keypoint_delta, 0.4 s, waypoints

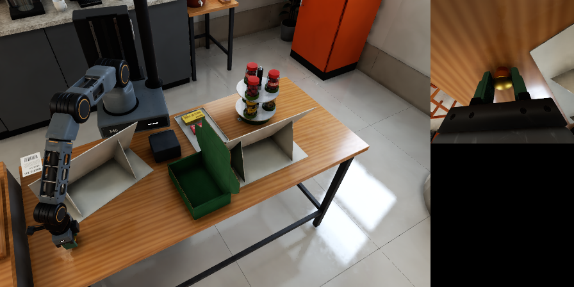R -512 1034 501, -1 100 1, -31 -1 95, 34. Base. Camera 1864, 0 73 69, 100 0 0

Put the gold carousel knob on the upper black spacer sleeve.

R531446521492500533509500466 B500500500
